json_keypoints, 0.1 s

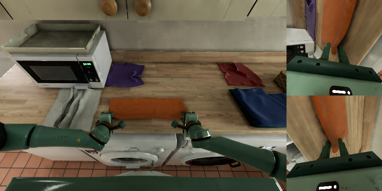R 418 -221 941, 79 -1 -62, 62 0 79, 26. L 417 174 943, 80 0 -61, -61 0 -80, 25. Base. Head 0 52. Camera 100 0 1527, 62 0 -78, 0 -100 0
{"right": {"points": [323.8, -219.9, 1015.1, 404.0, -220.7, 922.9, 432.6, -220.7, 959.3]}, "left": {"points": [321.3, 174.5, 1015.7, 402.9, 174.3, 924.9, 430.5, 174.2, 961.0]}, "base": [0.0, 0.0, 0.000], "head": [0.001, 0.902]}

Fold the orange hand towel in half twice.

{"right": {"points": [311.2, -219.9, 1021.2, 389.8, -220.7, 927.6, 419.0, -220.7, 963.6]}, "left": {"points": [309.0, 174.4, 1022.7, 389.0, 174.2, 930.3, 417.1, 174.0, 965.9]}}
